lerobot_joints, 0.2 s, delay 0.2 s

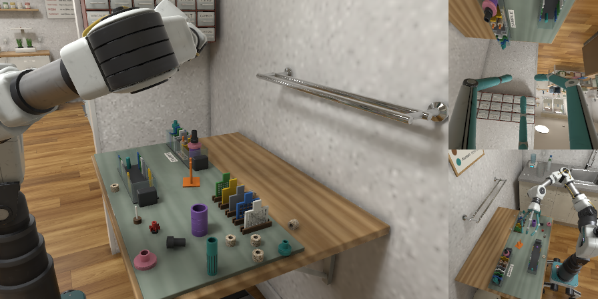R joints 128 51 -109 117 -32 36 68, 451 89 1165, 5 86 -51, -90 26 35, 59, tips 0 -36 199, 31 18 200, -31 18 200. Torso joints 269. Base. Camera 185 -972 1332, 41 83 -38, 90 -44 0
{"j1.pos": 127.6, "j2.pos": 50.9, "j3.pos": -109.4, "j4.pos": 116.8, "j5.pos": -32.4, "j6.pos": 36.1, "j7.pos": 68.2, "grip.pos": 34, "thumb_x.pos": 0.0, "thumb_y.pos": -36.0, "thumb_z.pos": 199.2, "index_x.pos": 31.0, "index_y.pos": 17.7, "index_z.pos": 199.6, "middle_x.pos": -31.0, "middle_y.pos": 17.8, "middle_z.pos": 199.6, "t1.pos": 268.5, "forward.pos": 0.0, "left.pos": 0.0, "turn_left.pos": 0.0}

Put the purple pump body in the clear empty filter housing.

{"j1.pos": 127.6, "j2.pos": 56.3, "j3.pos": -107.6, "j4.pos": 112.7, "j5.pos": -48.9, "j6.pos": 62.6, "j7.pos": 69.6, "grip.pos": 34, "thumb_x.pos": 0.0, "thumb_y.pos": -36.2, "thumb_z.pos": 199.3, "index_x.pos": 31.4, "index_y.pos": 17.8, "index_z.pos": 199.2, "middle_x.pos": -31.4, "middle_y.pos": 17.9, "middle_z.pos": 199.3, "t1.pos": 268.4, "forward.pos": -0.1, "left.pos": 0.1, "turn_left.pos": 0.0}
